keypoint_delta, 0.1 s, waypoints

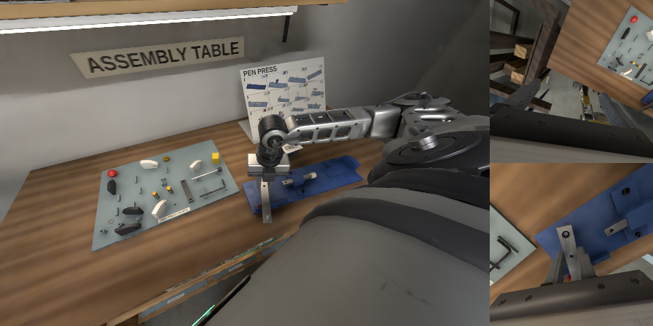R 62 436 299, 0 100 0, 100 0 1, 24. L -530 95 10, 0 100 0, 79 0 62, 110. Base. Head -38 48. Camera 1345, 0 74 67, 100 0 0

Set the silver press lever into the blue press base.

R500512500524500500476500500 L501500500 B500500500 E502500
